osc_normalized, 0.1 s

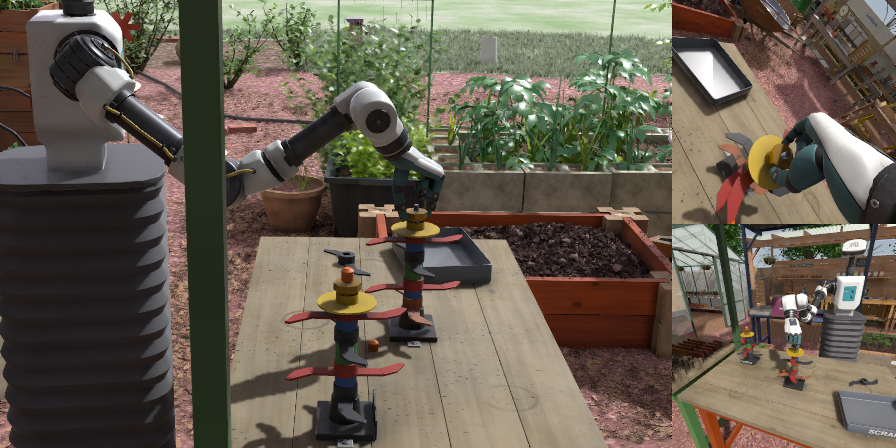R 609 -361 238, -1 -1 -100, 95 32 -1, 21, tips 15 22 124, 15 71 125, 7 45 63, -10 41 57, -22 41 52. Base. Camera 190 -2082 788, 15 94 -31, 99 -15 1

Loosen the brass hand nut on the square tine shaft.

[-0.002, 0.001, -0.001, 0.001, 0.000, 0.198, 0.86, -0.003, -0.033, 0.015, -0.004, 0.038, 0.014, 0.000, 0.000, 0.000, 0.000, 0.000, 0.000, 0.000, 0.000, 0.000, 0.000, 0.000, 0.000]
